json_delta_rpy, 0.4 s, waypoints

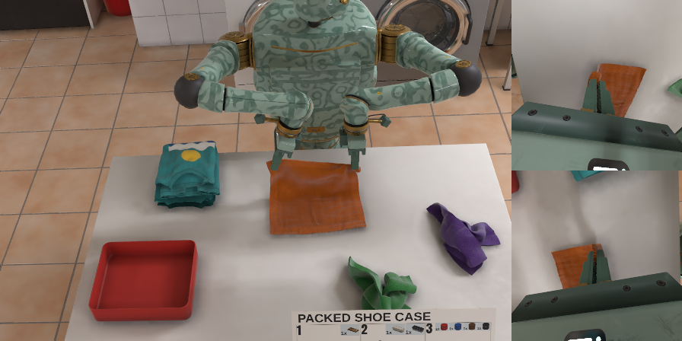R 447 -126 120, 13 -33 -93, -99 -5 -12, 3. L 444 104 111, 12 0 -99, 99 1 12, 4. Base. Camera 1802 -31 1455, -70 -8 -71, -4 100 -8

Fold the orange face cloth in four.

{"right": {"position": {"x": 39.5, "y": 0.5, "z": -7.9}, "rotation": {"roll": 0.1, "pitch": 6.4, "yaw": -0.1}, "grip": 0.00}, "left": {"position": {"x": 31.4, "y": 0.0, "z": -4.5}, "rotation": {"roll": -0.2, "pitch": 6.6, "yaw": 1.8}, "grip": 0.00}, "base": {"forward": 0.1, "left": 0.0, "turn_left": 0.0}}
